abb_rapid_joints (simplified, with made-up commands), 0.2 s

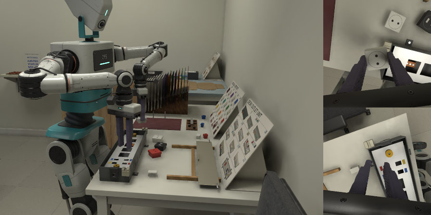R joints 73 71 -76 115 -96 90 150, 398 -335 149, 1 0 -100, -96 28 0, 30. L joints 98 32 -109 131 84 -74 -48, 304 98 125, 2 -1 -100, 55 -83 2, 49. Torso joints 391. Base. Camera 822 -1288 579, -27 93 -26, 96 28 1
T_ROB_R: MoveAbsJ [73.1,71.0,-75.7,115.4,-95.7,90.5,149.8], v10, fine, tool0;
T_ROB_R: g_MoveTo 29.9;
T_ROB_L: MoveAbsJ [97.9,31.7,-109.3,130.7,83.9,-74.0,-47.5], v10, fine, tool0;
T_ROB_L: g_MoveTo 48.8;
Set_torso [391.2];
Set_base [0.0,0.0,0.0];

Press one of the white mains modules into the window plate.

T_ROB_R: MoveAbsJ [73.1,71.0,-75.7,115.4,-95.7,90.4,149.8], v10, fine, tool0;
T_ROB_L: MoveAbsJ [95.7,23.4,-106.3,125.9,84.2,-74.8,-27.8], v300, fine, tool0;
T_ROB_L: g_MoveTo 38.8;
Set_base [-0.1,0.0,0.0];
